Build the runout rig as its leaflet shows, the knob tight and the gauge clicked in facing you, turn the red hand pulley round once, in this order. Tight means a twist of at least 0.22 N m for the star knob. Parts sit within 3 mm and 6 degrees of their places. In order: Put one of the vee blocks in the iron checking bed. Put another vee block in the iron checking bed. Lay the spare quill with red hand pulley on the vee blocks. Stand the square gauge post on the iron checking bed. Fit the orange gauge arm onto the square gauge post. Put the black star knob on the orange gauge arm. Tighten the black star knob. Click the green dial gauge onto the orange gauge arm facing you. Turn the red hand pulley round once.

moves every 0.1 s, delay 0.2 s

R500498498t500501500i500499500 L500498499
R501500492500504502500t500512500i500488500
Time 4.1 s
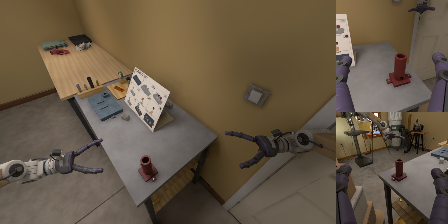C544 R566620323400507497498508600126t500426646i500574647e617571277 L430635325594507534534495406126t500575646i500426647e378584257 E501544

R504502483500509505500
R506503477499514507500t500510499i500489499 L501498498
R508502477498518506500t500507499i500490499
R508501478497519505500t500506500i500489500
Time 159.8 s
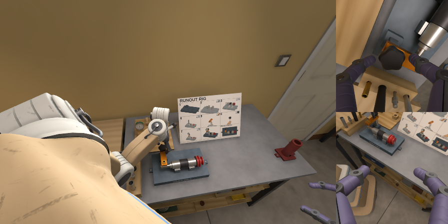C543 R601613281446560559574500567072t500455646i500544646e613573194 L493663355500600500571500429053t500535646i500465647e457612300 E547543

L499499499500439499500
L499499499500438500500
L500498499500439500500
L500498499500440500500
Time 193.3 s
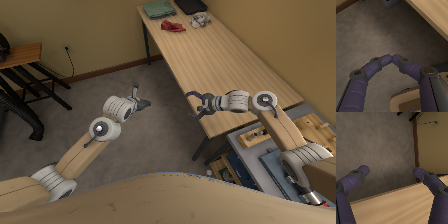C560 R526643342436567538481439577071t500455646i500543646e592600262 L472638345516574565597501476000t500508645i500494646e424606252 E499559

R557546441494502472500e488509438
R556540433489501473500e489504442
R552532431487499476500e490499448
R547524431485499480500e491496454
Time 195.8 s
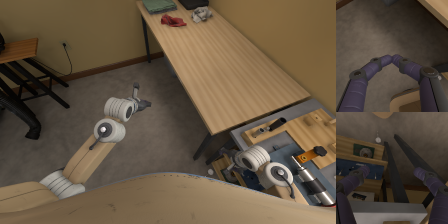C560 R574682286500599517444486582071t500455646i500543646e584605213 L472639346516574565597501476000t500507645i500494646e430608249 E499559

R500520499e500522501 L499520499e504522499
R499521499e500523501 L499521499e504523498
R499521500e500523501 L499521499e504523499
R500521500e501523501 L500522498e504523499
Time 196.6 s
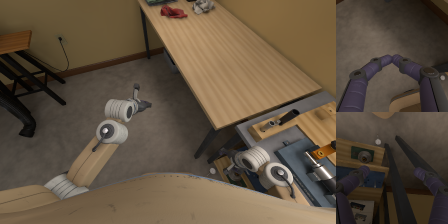C560 R574682286500598517444485582071t500455646i500543646e585604213 L472640345516574565597501476000t500507645i500494646e433607248 E499559

R499520499e500522501 L500520499e503522500
R499520499e500523500 L499520499e503523500
R499521499e500523501 L500521499e503523499
R500522499e500523501 L499522499e503523499
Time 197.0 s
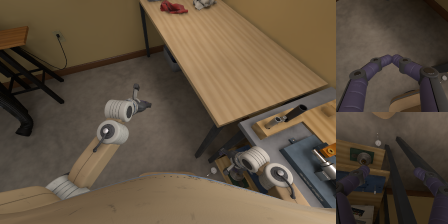C560 R574682286500599517444486582071t500455646i500543646e585604213 L472640345515574565597501476000t500507645i500494646e435607247 E499559

R500523499e501523501 L499523499e503523499
R500521499e500523501 L499521499e503523500
R499522500e501523501 L500522499e504523499
R499521500e500522501 L500521499e503522500
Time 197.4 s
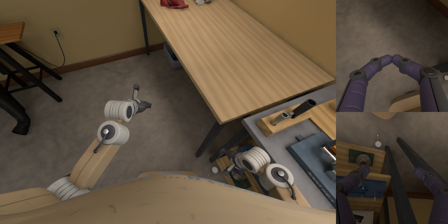C560 R574682285500599517444486582071t500455646i500543646e586605213 L472639344515574565597501476000t500507645i500494646e436609246 E499559

R499521499e500522501 L499521499e503522500
R500520499e500522500 L499521499e503522500
R500520499e500522500 L499520499e503522500
R500521499e500522501 L500521499e503522500
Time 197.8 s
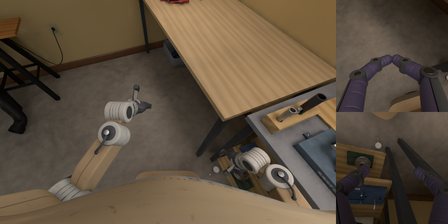C560 R574682285500599517444486582071t500455646i500543646e586604212 L472640344515574565597501476000t500507645i500494646e437607245 E499559

R499520499e500522501 L500520499e503522500
R499520499e500522501 L500520499e503522500
R499520500e500522501 L499520499e503522500
R500522500e501522502 L499522499e504522500
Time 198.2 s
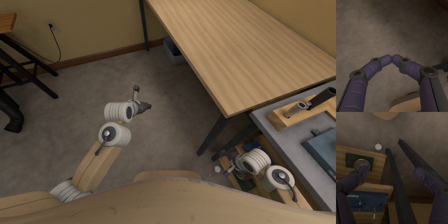C560 R574682284500599517444486582071t500455646i500543646e586603211 L472640343515574565597501476000t500507645i500494646e438607244 E499559

R500521499e501522501 L499521499e503522500
R500521499e501522501 L500521499e503522500
R499520499e500522501 L500521499e503522500
R499520500e501521502 L499521500e504521500
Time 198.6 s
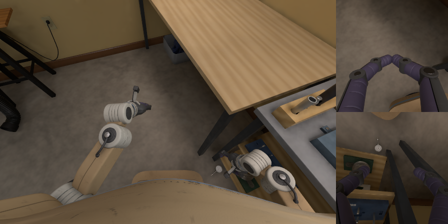C560 R574682283500599517444485582071t500455646i500543646e586603211 L472639342515574565597501476000t500507645i500494646e439607243 E499559

R499521499e501521501 L499521500e505521500
R500520499e501521501 L500520499e505521500
R500520500e501521501 L500520499e505522500
R500518500e500521501 L499518499e504522501
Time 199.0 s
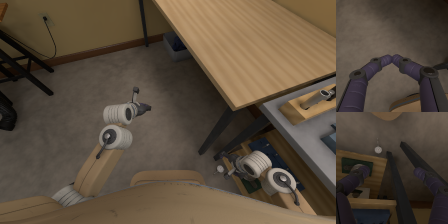C560 R574682282500599517444486582071t500455646i500543646e587603210 L472640341515574565597501476000t500507645i500494646e441607241 E499559

R500516500e498522500 L499515499e503522502
R500511499e498519499 L500511500e503519503
R499508499e499513500 L500508500e504512502
R499505500e501506501 L499505500e506506500
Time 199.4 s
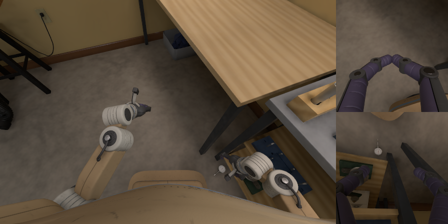C560 R574681280500598517444485582071t500455646i500543646e587603208 L472638339515574565597501476000t500507645i500494646e442607240 E499559

L499501499e505501499
hold
L500499499
hold
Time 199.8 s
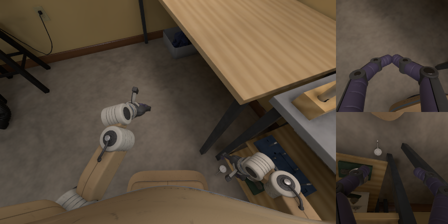C560 R574680280500598517444485582071t500455646i500543646e587602207 L472637339515574565597501476000t500507645i500494646e444607239 E499559

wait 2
R501499501
R503500504501500498500e500501502
R506501509503500497500e500501502
R510501513504501495500e500501503
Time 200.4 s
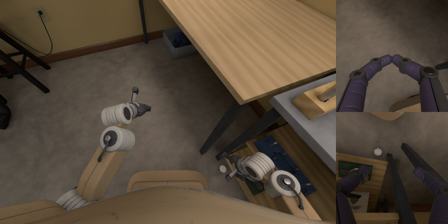C560 R574680280500598517444485582071t500455646i500543646e587603208 L472637339515574565597501476000t500507645i500494646e444607239 E499559

R515500515504501493500e500502505
R520500514504501491500e500502506
R524500511504501489500e501502506
R527499507503501488500e501502507
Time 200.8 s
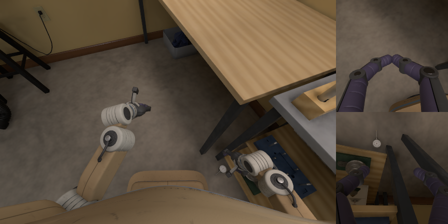C560 R579681286507597522444486581071t500455646i500543646e586603209 L472637339515574565597501476000t500507645i500494646e444607239 E499559

R528498502502501487500e502502507
R527497498500502487500e502502507
R523497495499502488500e502502507
R518497494499501491500e501501506
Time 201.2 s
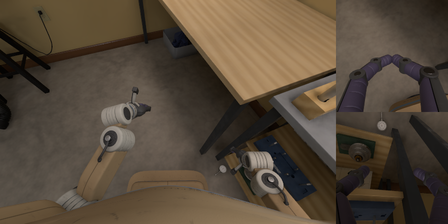C560 R590681288522594525443492582071t500455646i500543646e586604211 L472637339515574565597501476000t500507645i500494646e444607239 E499559

R512497495499501493500e501501504
hold
hold
hold
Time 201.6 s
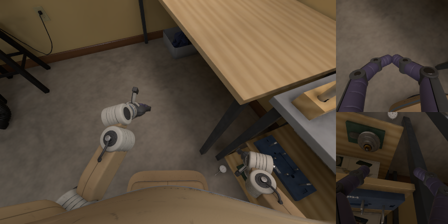C560 R597680286533592523444500583071t500455646i500543646e586604212 L472637339515574565597501476000t500507645i500494646e444607239 E499559

hold
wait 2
R499498501
hold
hold
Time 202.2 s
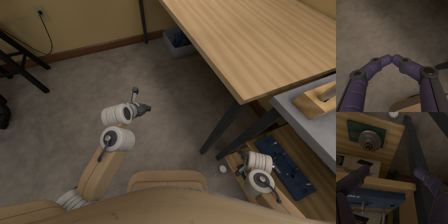C560 R597680286534591522444500583071t500455646i500543646e586605213 L472637339515574565597501476000t500507645i500494646e444607239 E499559

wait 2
R500502499e500503499 L499503499e501503500
R499508499e500508499 L499509499e501509500
R499514498e500515500 L500515499e500516501
R499519499e500520500 L500519499e500521501
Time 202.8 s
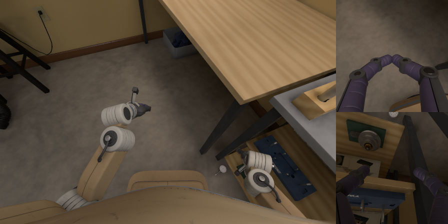C560 R597680287534591522444500583071t500455646i500543646e586605213 L472637339515574565597501476000t500507645i500494646e444607239 E499559

R500524499e499522500 L500524499500500500500e500523500
R500526499e498522501 L499526499e501522499
R500525499e498521501 L499525499e501522499
R500522499e499521501 L500523499e500522500
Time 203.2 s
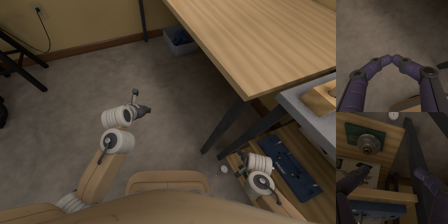C560 R597681285534591522444500583071t500455646i500543646e586606212 L472638337515575565597501476000t500507645i500494646e444608237 E499559

R500519499e501521501 L500520499e499522502
R499519500e501521501 L499519500e499522502
R499520500e500521501 L499520499e500522501
R500520500e500521501 L499521499e499523502
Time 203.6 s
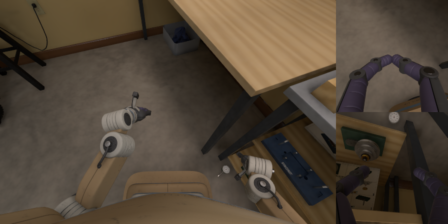C560 R597682282534591522444500583071t500455646i500543646e585604210 L472640335515575565597501476000t500507645i500494646e444607235 E499559

R500520499500500500500e501521501 L500521499e499523502
R500521499e501522501 L500522500e499523503
R500521500e500522501 L500521500e499523502
R500521500e500521501 L499520499e498523502
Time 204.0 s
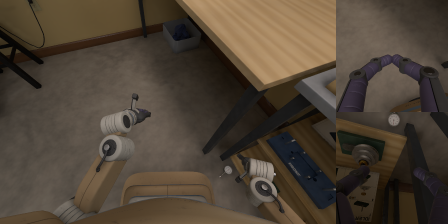C560 R597682280534592522444500583071t500455646i500543646e586603208 L472639332515575565597501476000t500507645i500494646e444607233 E499559

R499521499e500522501 L499521499e498523502
R499520499e501521501 L500520499e499523502
R500520500e501521501 L500520500e499523503
R500520500e501521501 L500520500e499523503
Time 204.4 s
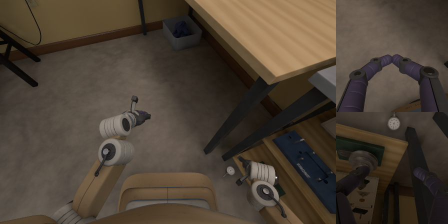C560 R597682277534592522444501583071t500455646i500543646e586603205 L472639330515575565597501476000t500507645i500494646e443607231 E499559

R500520500e500521502 L500521500e499523503
R500519501e501521502 L500518499e498523503
R500515501e502520501 L499514500e497523506
R499509501e503516501 L499508500e497518507
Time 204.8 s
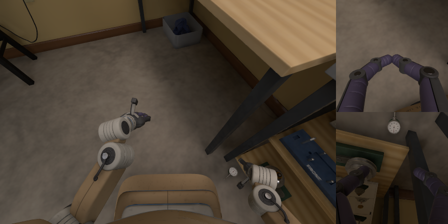C560 R597681274534592522444501583071t500455646i500543646e586602203 L472639327515575565597501476000t500507645i500494646e443607229 E499559

R499503501 Le498509505
L500499500
R500499500501500500500
hold
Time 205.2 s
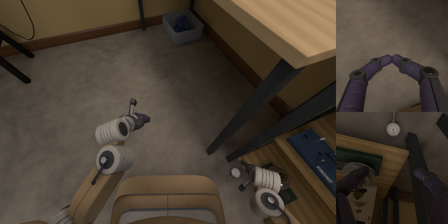C560 R597679273534592522444500583071t500455646i500543646e587601201 L472636325515575565597501476000t500507645i500494646e441607228 E499559

hold
L490497503503499501500
L479493508506498502500t500504501i500497500
L467489513510497503500t500517501i500483501
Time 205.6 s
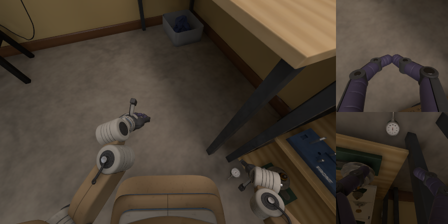C560 R597679273534591523444500583071t500455646i500543646e587601201 L472636325515575565597501476000t500507645i500494646e442608229 E499559

L458487517512496504500t500523501i500474501
L449485521515496505500t500522500i500476500
L445482522517496505500e468501493
L445478521518498505500e460500494
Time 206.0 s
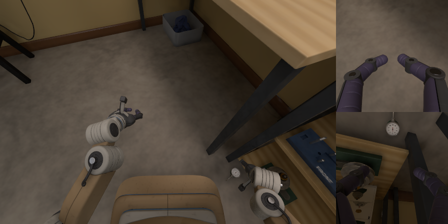C560 R597679273533591523444500583071t500455646i500543646e587601201 L460632330510567574598507480024t500522646i500481647e437608226 E499559

L447473519518500504500i500498500e455497496
L449467515519504503500e446492496
L452461510519509502500t500499500i500501500e437486495
L459456500516517499500
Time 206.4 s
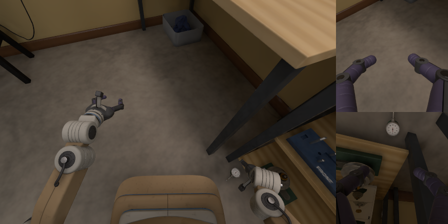C560 R597679273534591523444500583071t500455646i500543646e587601200 L438623340503548588597518487051t500534646i500466647e422608223 E499559

L465453490510524498500
L475458475501528496500
L482465464492529496500
L488475457484526496500
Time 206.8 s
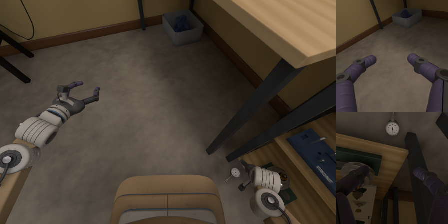C560 R598679273534591523444500583071t500455646i500543646e587601200 L421606341521529593593522472050t500534646i500467647e394598221 E499559

L491482457480522497500
L494489464482516498500
L496492474487511499500
L498495486493506499500
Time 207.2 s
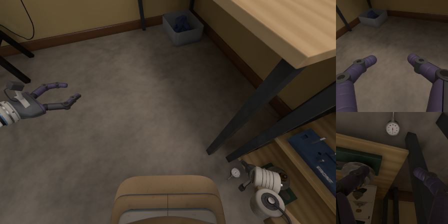C560 R598679273534591523444500583071t500455646i500543646e587601201 L416596324553542574578509438050t500533646i500467647e369573219 E499559

L500497494497503500500
hold
hold
hold
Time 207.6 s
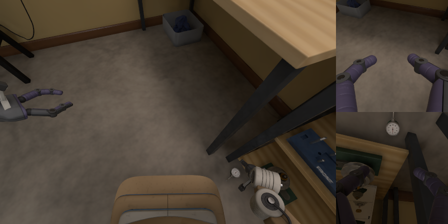C560 R598679273534591523444500583071t500455646i500543646e587601200 L415594317560550562572500430050t500533646i500467647e365565220 E499559

hold
L501499500
L501499501
hold
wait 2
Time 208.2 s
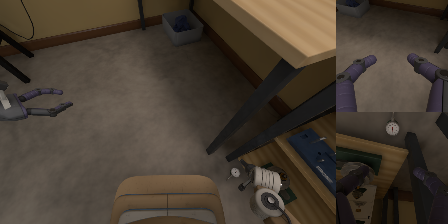C560 R598679273534591523444500583071t500455646i500543646e587601200 L415594317561550562571500430050t500533646i500467647e364565220 E499559

R500501499 L501501499
R500507498499500500500e504506502 L501507499e502510501
R500515497e506513503 L501515499499500500500e503522502
R501523498e506519503 L500523499e504529503
R501527499e504520502 L500526499e504531502
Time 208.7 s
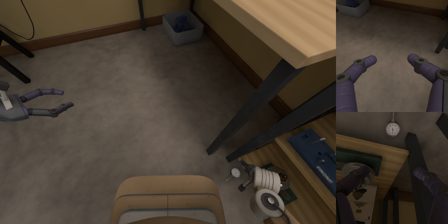C560 R598679273534591523444500583071t500455646i500543646e588601201 L415595317561550562571500430050t500533646i500467647e365566220 E499559

R501525499e503520502 L501525499e503529501
R500522499e503520502 L501522499e502526502
R500520500e503520502 L501520499e502525502
R500521500e503520503 L500519499e502525502
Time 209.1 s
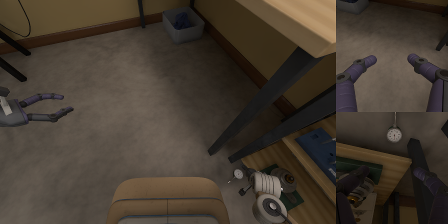C560 R598681268534592522444501583071t500455646i500543646e590600198 L415597314561550561571499430050t500533646i500467647e366569217 E499559

R500521500e503520503 L500519500e502524502
R500520500e503520503 L501519500e502524502
R500519501e503520503 L501518500e502525502
R500517502e505520503 L501515499e501524502
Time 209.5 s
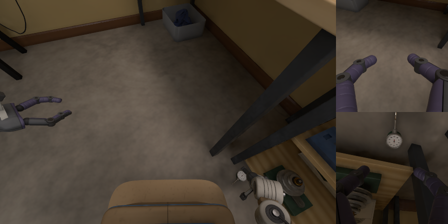C560 R598680265534592522444501583071t500455646i500543646e591600196 L415596311561550562571500430050t500533646i500467647e367571214 E499559

R500510503501500500500e506516503 L500508499501500500500e500519502
L500500500e500510502
hold
hold
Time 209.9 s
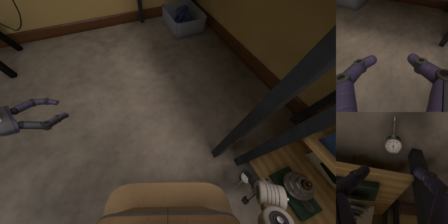C560 R598677262534591522444500583071t500455646i500543646e593597193 L415593307561550562572500430050t500533646i500467647e368570211 E499559

hold
hold
R501509501t500497500i500503500 L501499499
R502519502
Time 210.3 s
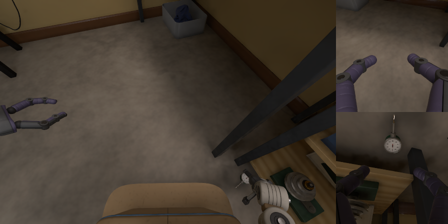C560 R598677262534591523444500583071t500455646i500543646e593597193 L415592307561550562571500430050t500533646i500467647e368570211 E499559

R503526503501500500500
R503528503
R504529503501501500500
R505527504
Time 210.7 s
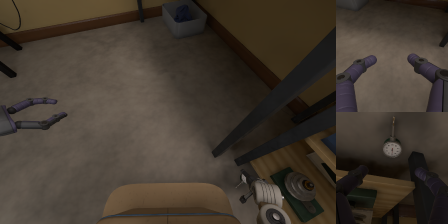C560 R599685263534591523444500583076t500453646i500546646e591598194 L415592307561550562571500430050t500533646i500467647e368570211 E499559

R506524504
R507522505
R506519505
R506516504
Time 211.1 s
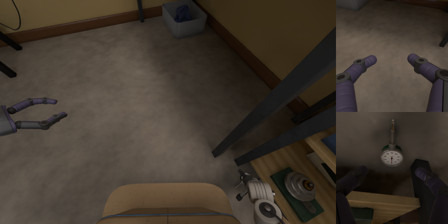C560 R601696265535591523445500583077t500453646i500546646e587601199 L415592307561550562571500430050t500533646i500467647e368570211 E499559

R504510502
R502503501
hold
hold
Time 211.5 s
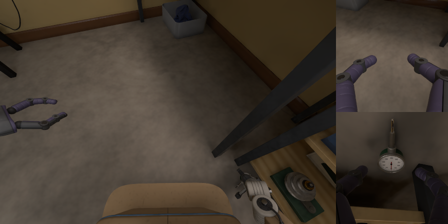C560 R603702266535591523445500583077t500453646i500546646e586603204 L415592306561550562571500430050t500533646i500467647e368570211 E499559

hold
hold
hold
R501500500
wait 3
R504508502501500499500t500503500i500496500
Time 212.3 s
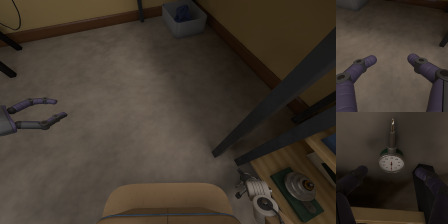C560 R603702266535591523445500583077t500453646i500546646e586603204 L415593307561550562571500430050t500533646i500467647e368570211 E499559

R507516504501499498500t500508500i500489500
R508519505t500505500i500494500
R507517505501500499500t500513499i500483498
R507516505t500498500i500504500
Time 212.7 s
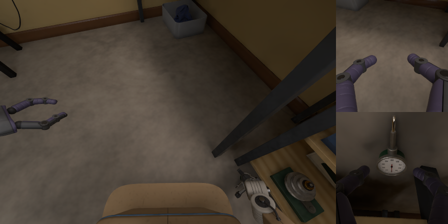C560 R605707267536590524444500583066t500458646i500540647e586604207 L415593306561550562571500430050t500533646i500467647e368570211 E499559

R506514504
R504508502i500509501
Ri500504500
hold
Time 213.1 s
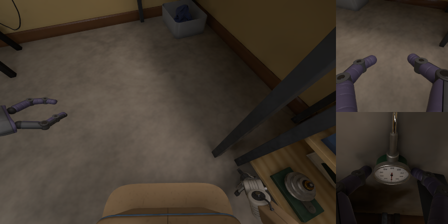C560 R608713269537589525444500583066t500458646i500540646e584606215 L415593306561550562571500430050t500533646i500467647e368570211 E499559

Rt500505500i500495500
hold
Rt500505500
Rt500505500i500495500
Rt500505500i500495500
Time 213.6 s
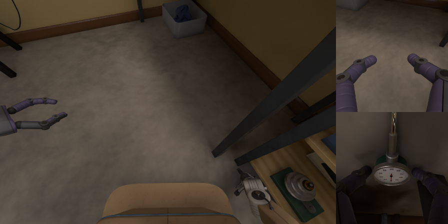C560 R608713269537590525444499583064t500459646i500540646e584606216 L415593306561550562571500430050t500533646i500467647e368570211 E499559

Rt500505500
Rt500501500i500499500
Rt500511498i500483497
Rt500522494i500467490
Rt500529490i500458484
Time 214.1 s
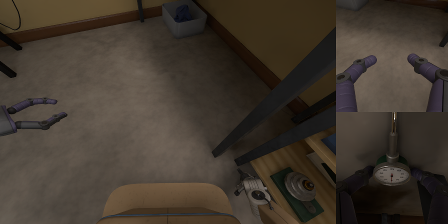C560 R608713269537590525445499583057t500465646i500538647e584606216 L415593306561550562571500430050t500533646i500467647e368570211 E499559

hold
Rt500529490i500458483
hold
hold
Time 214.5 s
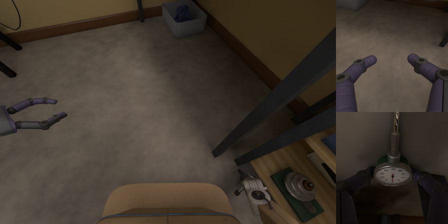C560 R608713269537590525445500583046t500469645i500532645e584606216 L415592306561550562571500430050t500533646i500467647e368570211 E499559

R498492499
R496486497
R494482495499500501500
R492481495
R489480493498500503500
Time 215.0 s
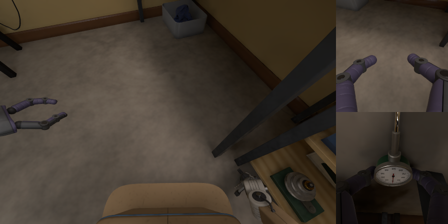C560 R607711269537590525445500583046t500470645i500533646e584605213 L415592306561550562571500430050t500533646i500467647e368570211 E499559

R485480490497500505500
R483479488496500506500
R483480488496500506500
R484482489497500506500
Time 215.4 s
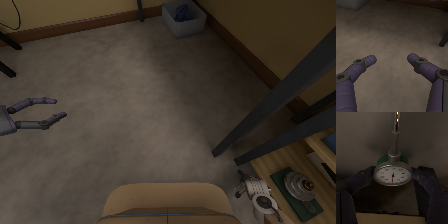C560 R602703266533592522445500583046t500470645i500533646e586603204 L415592306561550562571500430050t500533646i500467647e368570211 E499559

R486485491497500505500
R491490494
hold
hold
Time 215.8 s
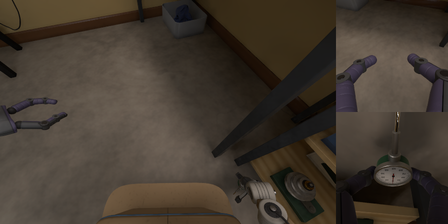C560 R596697261526595518445500583046t500470645i500533646e587600197 L415593307561550562571500430050t500533646i500467647e368570211 E499559

hold
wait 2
R500497501 L500496499
R500494501e500496501 L500493500e500495501
R500490501e500491501 L500489500e500492501
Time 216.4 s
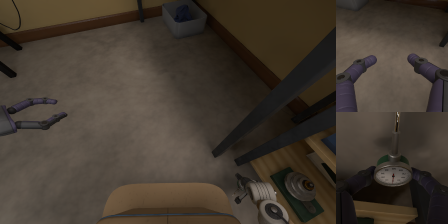C560 R595695260525595517445500583046t500470645i500533646e587600196 L415592307561550562571500430050t500533646i500467647e368570211 E499559

R500487501e501488501 L501485500501500500500e500488501
R500484501500501501500e501486501 L501484499e500486500
R500480501e501482500 L501480499e500482501
R500477500e501479500 L500476499e500479501
